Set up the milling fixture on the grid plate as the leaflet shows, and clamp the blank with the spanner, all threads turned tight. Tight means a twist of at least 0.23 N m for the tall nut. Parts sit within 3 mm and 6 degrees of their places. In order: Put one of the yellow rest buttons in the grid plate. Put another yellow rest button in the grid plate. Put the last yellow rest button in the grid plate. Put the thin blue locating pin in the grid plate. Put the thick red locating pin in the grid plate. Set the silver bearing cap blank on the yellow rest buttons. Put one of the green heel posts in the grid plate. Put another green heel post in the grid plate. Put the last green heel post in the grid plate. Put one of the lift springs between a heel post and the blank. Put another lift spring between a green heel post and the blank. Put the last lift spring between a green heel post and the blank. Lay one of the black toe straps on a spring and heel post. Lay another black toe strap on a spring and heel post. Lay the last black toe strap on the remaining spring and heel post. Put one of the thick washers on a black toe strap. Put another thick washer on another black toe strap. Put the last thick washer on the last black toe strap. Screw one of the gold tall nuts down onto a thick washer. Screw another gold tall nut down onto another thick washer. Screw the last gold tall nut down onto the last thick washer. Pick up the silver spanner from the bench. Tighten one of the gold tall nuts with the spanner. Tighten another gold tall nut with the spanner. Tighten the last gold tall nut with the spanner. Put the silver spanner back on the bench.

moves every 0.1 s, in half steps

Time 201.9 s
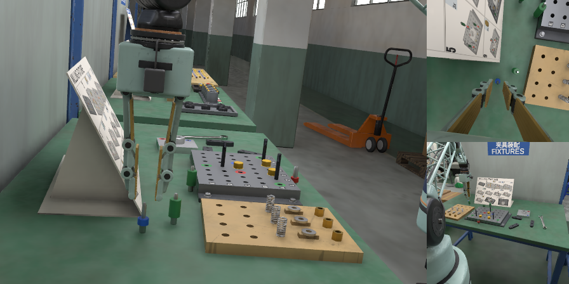C513 R479572460500600500600500510032e570440519

R498554500
R500548502
R500536500
R500526500
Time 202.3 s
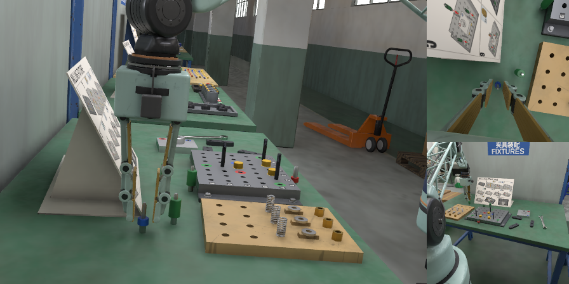C513 R478583461500600500600500510032e568446518

R500514500
hold
hold
R500500500500500500484
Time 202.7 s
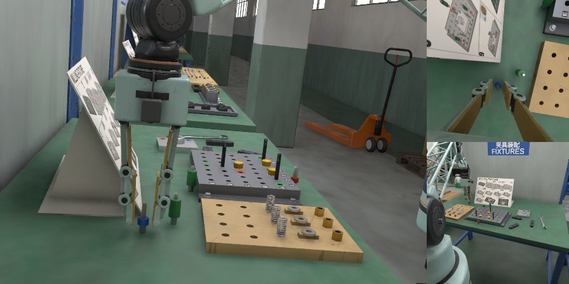C513 R478584461500600500600500510032e567446518

hold
hold
hold
hold
hold
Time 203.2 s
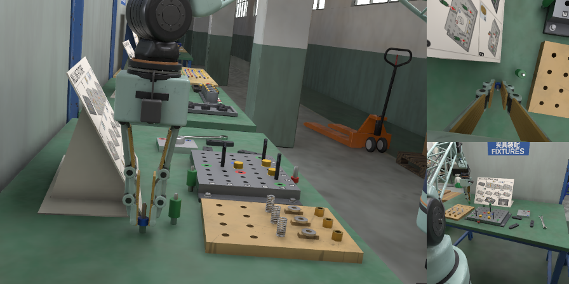C513 R478584461500600500600500510019e567447518

R500472500500500500497
R502442502
R505410510500498500500
R509402520
